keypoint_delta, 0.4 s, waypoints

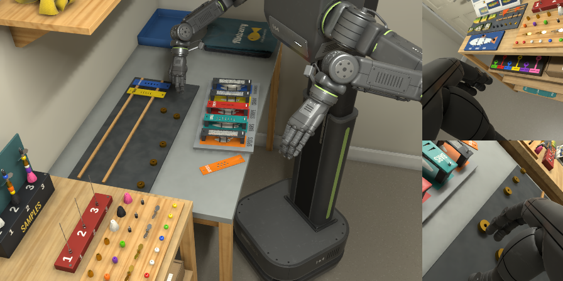R -133 1050 1481, 1 100 -2, -17 -2 -99, 49, tips 13 8 105, 20 69 106, 6 70 106, -9 34 55, -18 33 50. L 192 757 830, 0 100 0, 77 0 64, 81, tips 13 10 103, 18 -89 104, 3 -90 105, -11 -90 102, -24 -88 86. Base. Camera 1963, -1 67 74, 100 2 0

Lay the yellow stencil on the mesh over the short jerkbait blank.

R352523561504499504493500498t500500500i500499500m500500500r500500499l500500500 L499500500 B500500500
